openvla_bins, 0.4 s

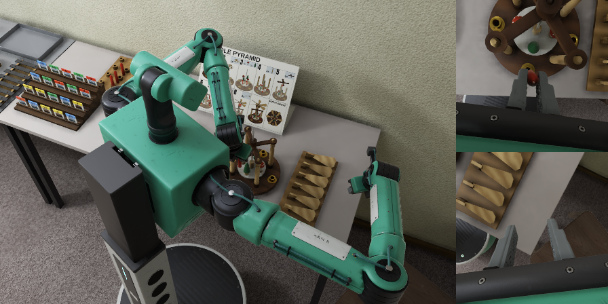R 432 123 1528, -9 27 96, 98 -17 14, 40. L 42 20 1646, 19 35 92, 86 39 -33, 12. Base. Camera 1473, -1 -64 -77

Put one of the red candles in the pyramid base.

128 128 128 128 128 128 92 128 167 174 128 128 128 0 128 128 128
